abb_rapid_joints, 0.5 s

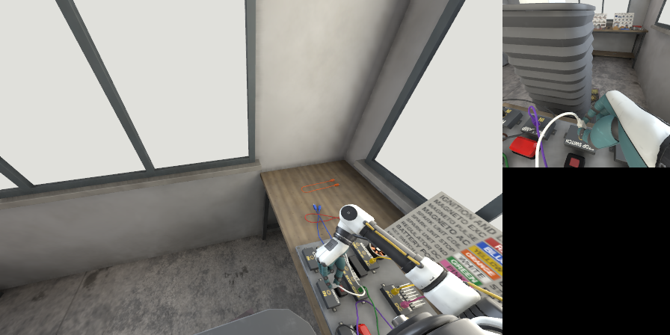R joints -12 55 108 101 -103 -53, 196 -337 98, -59 6 -80, 9 100 1, 0, tips 15 36 124, 16 57 125, 7 45 63, -10 43 56, -22 41 51. Torso joints 442. Base. Camera 84 -41 738, 75 -19 -63, -25 -97 -1
MoveAbsJ [-12.2,55.3,107.7,101.4,-102.5,-53.0], vmax, fine, tool0;
g_MoveTo 0.0;
Set_thumb [15.3,36.2,124.1];
Set_index [15.8,57.5,125.3];
Set_middle [6.7,44.7,62.7];
Set_ring [-10.5,42.8,56.4];
Set_little [-21.9,41.3,51.3];
Set_torso [442.2];
Set_base [0.0,0.0,0.0];

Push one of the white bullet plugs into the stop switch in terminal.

MoveAbsJ [-12.2,50.9,105.2,96.5,-103.9,-54.4], vmax, fine, tool0;
Set_thumb [16.3,43.2,122.1];
Set_index [16.9,50.6,123.1];
Set_middle [6.5,44.8,63.6];
Set_ring [-10.7,43.1,56.2];
Set_little [-21.9,42.3,50.3];
Set_base [-0.1,-0.1,0.0];
